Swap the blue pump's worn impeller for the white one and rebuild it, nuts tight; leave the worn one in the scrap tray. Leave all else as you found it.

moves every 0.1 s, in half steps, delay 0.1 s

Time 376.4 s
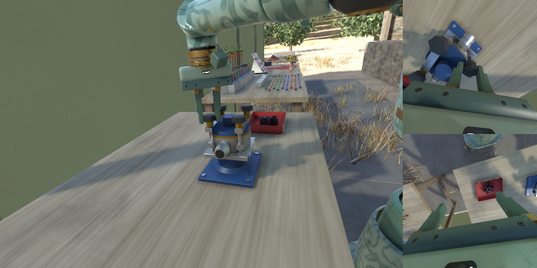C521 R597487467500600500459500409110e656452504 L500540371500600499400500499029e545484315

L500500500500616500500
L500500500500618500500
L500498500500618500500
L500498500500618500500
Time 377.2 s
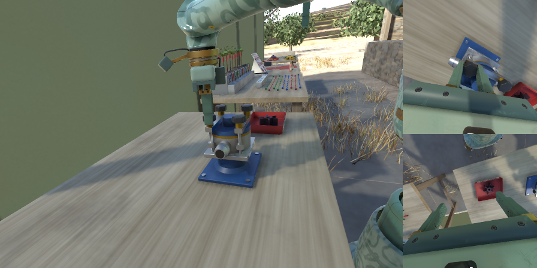C521 R596487468500600500459500409110e656452504 L500541371500600499521501598029e545478316

L500498500500618502500
L500498500500616502500
L500498500500616500500
L500498500500618500500
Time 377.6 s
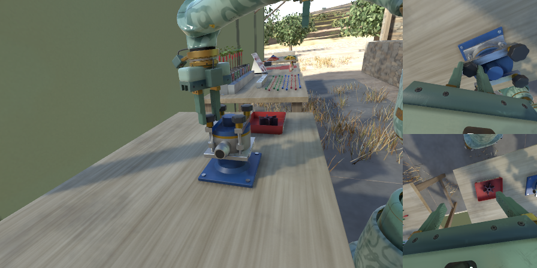C521 R596487468500600500459500409110e656452504 L500541371500600499589500545029e545476316

L500498500500618500500
L500498500500616500500
L500498500500618500500
L500498500500618500500
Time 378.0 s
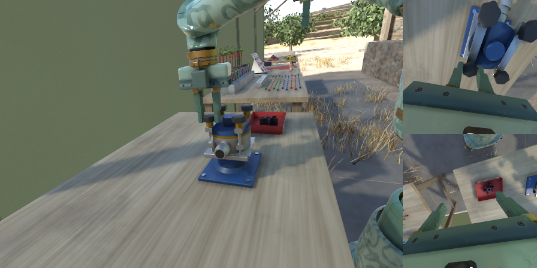C521 R596487468500600500459500409110e656452504 L500541371500600499591499458029e545474317

L500498500500616500500
L500498500500616500500
L500498500500618500500
L500498500500610500500
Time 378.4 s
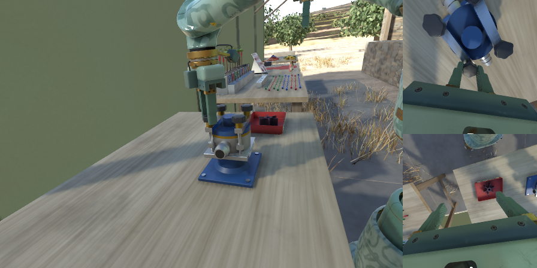C521 R596487468500600500459500409110e656452504 L500541371500600499524499403029e546473317

L500498500500566500500
L500498500500522500500
L500498500500504500500
hold
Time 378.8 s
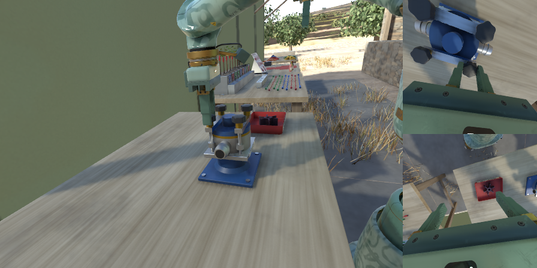C521 R597487468500600500459500409110e656452504 L500541371500600499472499404029e546472317

L500498500500492500512
L500498500500450500500
L502500500500404500500
L502500500500386500500
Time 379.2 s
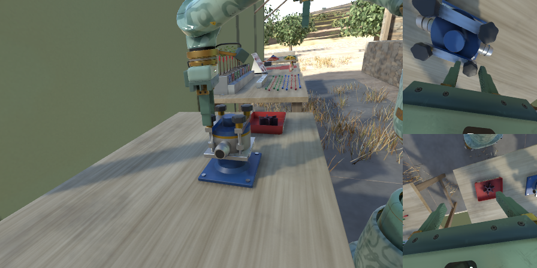C521 R596487468500600500459500409110e656452504 L500541371500600499487499401041e546472318

L502500500500384500500
L502500500500382500500
L500498500500382500500
L500498498500384500500
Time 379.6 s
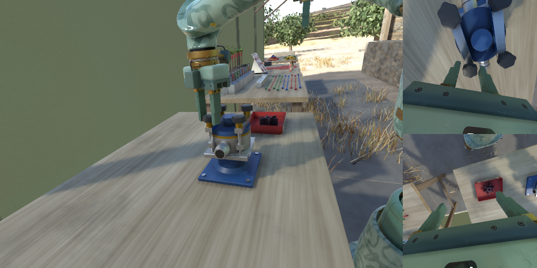C521 R596487468500600500459500409110e656452504 L500541371500600499569499428041e545473317

L502500498500384502500
L502500500500384502500
L500498500502382500500
L500498500502384500500
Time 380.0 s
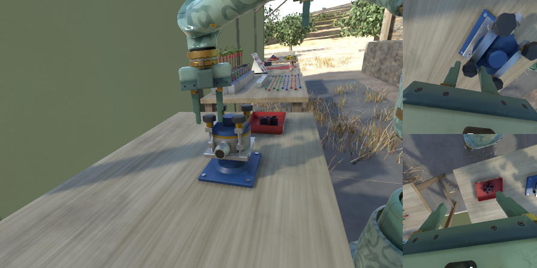C521 R596487468500600500459500409110e656452504 L500541371500600499600500508041e545475317

L502500498500384500500
L502500500500384500500
L502500500500382500500
L500498500500382500500
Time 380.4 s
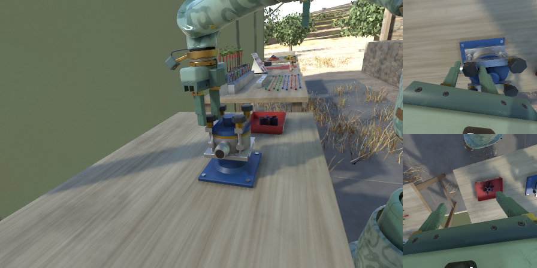C521 R596487468500600500459500409110e656452504 L500541371500600499556500583041e545477316

L500498500500382500500
L502500500500384500500
L502500500500384500500
L500500500500384500500
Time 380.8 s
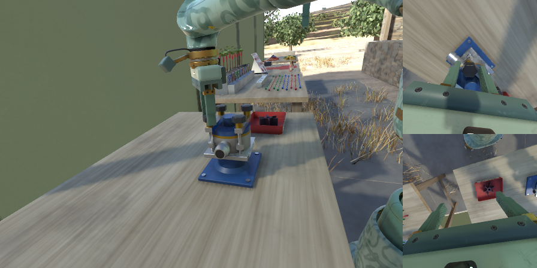C521 R596487468500600500459500409110e656452504 L500541371500600499470501595041e545479316

L500498500500384500500
L502498500500384500500
L502500498500384500500
L500500498500382500500
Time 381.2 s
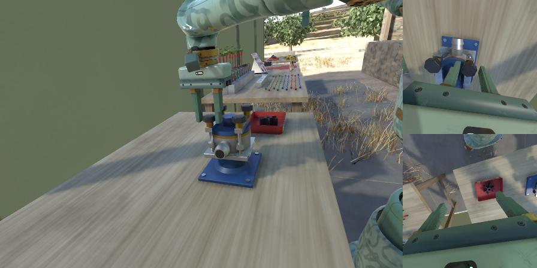C521 R596487468500600500459500409110e656452504 L500541371500600499407500536041e545482316

L502498500500382500500
L502500500500384500500
L502500500500400500460
L500500500500482500500
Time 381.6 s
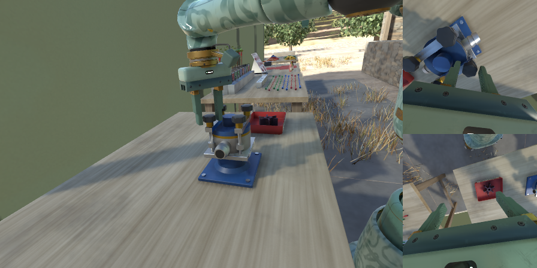C521 R596487468500600500459500409110e656452504 L500541371500600499414499450041e545485315

L500498500500572500500
L500498500500612500500
L500498500500618500500
L500498500500618500500
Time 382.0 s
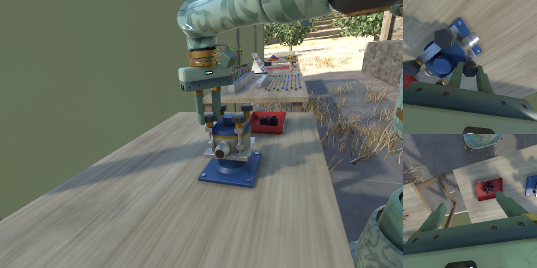C521 R597487468500600500459500409110e656452504 L500541371500600499403500477029e545484315

L500498500500616500500
L500498500500616500500
L500498500500616500500
L500498500500618500500
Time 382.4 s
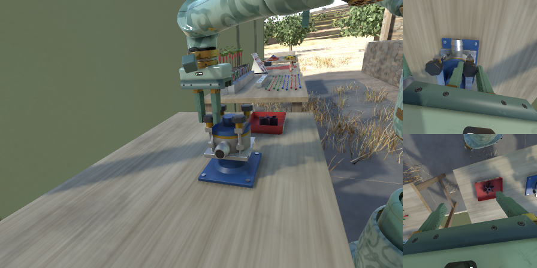C521 R597487468500600500459500409110e656452504 L500541371500600499421500561029e545481315

L500498500500618500500
L500498500500616500500
L500498500500616500500
L500498500500618500500
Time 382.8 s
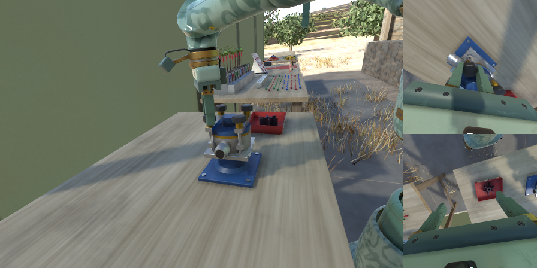C521 R597487468500600500459500409110e656452504 L500541371500600499499501600029e545478316

L500498500500618500500
L500498500500618500500
L500498500500616500500
L500498500500616502500
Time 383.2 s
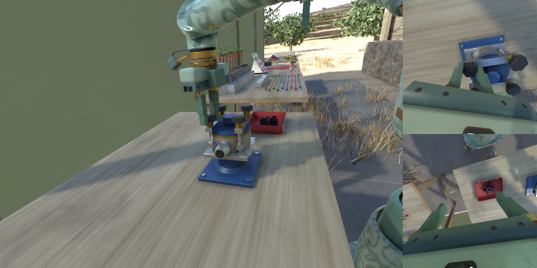C521 R596487468500600500459500409110e656452504 L500541371500600499578500563029e545476316

L500498500500618502500
L500498500500618502500
L500498500500614502500
L502498500500466500500
